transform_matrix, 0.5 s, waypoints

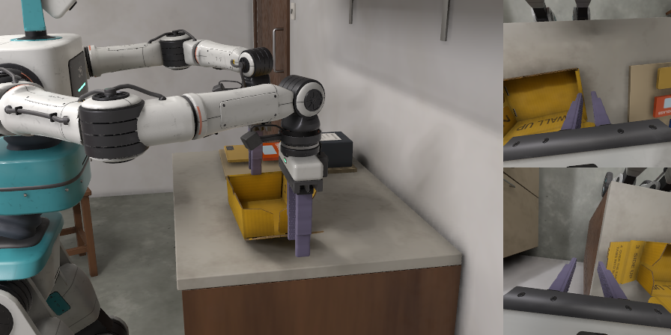R 541 -352 914, 0 4 -100, 0 100 4, 52. L 523 50 925, 0 15 -99, -5 99 15, 21. Base. Camera 342 -1226 1337, 13 94 -31, 99 -14 -2
right matrix: -1.000 0.000 0.003 0.541 0.000 0.999 0.043 -0.352 -0.003 0.043 -0.999 0.914; gripper: 0.052
left matrix: -0.999 -0.047 -0.005 0.523 -0.047 0.987 0.153 0.050 -0.002 0.153 -0.988 0.925; gripper: 0.021
base: 0.000 0.000 0.000

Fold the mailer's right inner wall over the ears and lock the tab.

right matrix: -0.999 -0.052 -0.001 0.542 -0.052 0.999 0.005 -0.353 0.000 0.005 -1.000 0.872
left matrix: -0.999 -0.046 -0.011 0.523 -0.047 0.986 0.157 0.050 0.004 0.158 -0.987 0.913; gripper: 0.022
